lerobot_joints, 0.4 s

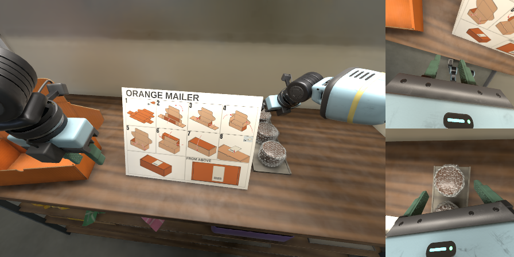R joints 124 38 -113 69 89 -45 24, 727 -297 915, 52 9 -85, 19 -98 1, 110. L joints 132 63 -88 134 97 -93 72, 391 251 1025, 17 0 -98, 0 -100 0, 45. Torso joints 408. Base. Camera 195 3 1318, 72 3 -69, 4 -100 0
{"right_j1.pos": 123.8, "right_j2.pos": 37.7, "right_j3.pos": -112.8, "right_j4.pos": 68.9, "right_j5.pos": 88.9, "right_j6.pos": -45.4, "right_j7.pos": 24.3, "right_grip.pos": 100, "left_j1.pos": 132.1, "left_j2.pos": 62.6, "left_j3.pos": -88.3, "left_j4.pos": 134.0, "left_j5.pos": 96.6, "left_j6.pos": -92.8, "left_j7.pos": 71.5, "left_grip.pos": 41, "t1.pos": 407.9, "forward.pos": 0.0, "left.pos": 0.0, "turn_left.pos": 0.0}

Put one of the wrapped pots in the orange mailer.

{"right_j1.pos": 117.1, "right_j2.pos": 31.7, "right_j3.pos": -110.3, "right_j4.pos": 57.2, "right_j5.pos": 91.0, "right_j6.pos": -42.7, "right_j7.pos": 18.4, "right_grip.pos": 100, "left_j1.pos": 132.1, "left_j2.pos": 62.6, "left_j3.pos": -88.3, "left_j4.pos": 134.0, "left_j5.pos": 96.6, "left_j6.pos": -92.8, "left_j7.pos": 71.5, "left_grip.pos": 41, "t1.pos": 407.9, "forward.pos": 0.0, "left.pos": 0.0, "turn_left.pos": 0.0}
